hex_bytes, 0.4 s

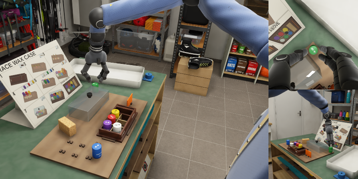R -181 588 1101, -9 98 15, 89 1 45, 36, tips 0 -30 176, 15 29 178, -15 29 178. Camera 687, 3 51 86, 100 -6 0

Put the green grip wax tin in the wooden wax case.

7D07FD8DC80F7F4805B9C8007D080180082580180082A801
